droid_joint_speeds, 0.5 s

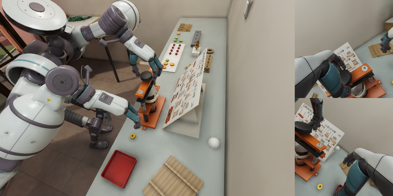R joints 73 82 -7 128 74 -94 48, 590 -439 234, 0 0 -100, 98 -21 0, 100, tips 21 -2 153, 33 118 155, 9 118 155. L joints 137 9 -74 99 68 -94 69, 682 -225 287, 0 0 -100, -95 31 -1, 64, tips 21 -16 153, 34 -100 155, 9 -101 154. Torso joints 276. Base. Camera 755 -737 697, -11 66 -74, 99 4 -11

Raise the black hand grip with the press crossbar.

[0.00, 0.00, 0.00, 0.00, 0.00, 0.00, 0.00, 0.16, 0.000, 0.000, 0.000, 0.000, 0.000, 0.000, 0.000, 0.000, 0.000, 0.00, 0.00, 0.00, 0.00, 0.00, 0.00, 0.00, 0.59, 0.000, -0.013, 0.000, 0.000, 0.014, 0.000, 0.000, 0.014, 0.000, 0.000, 0.000, 0.000, 0.000]
